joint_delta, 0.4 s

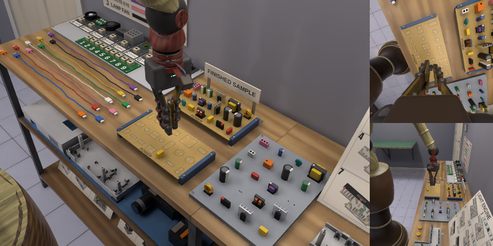R joints 3 20 35 96 -1 29 -71, 552 -33 86, 0 -1 -100, 93 -36 0, 9. Torso joints 261. Camera 45 -475 668, 60 47 -65, 62 -78 1

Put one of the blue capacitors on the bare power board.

R470527513487514472368491
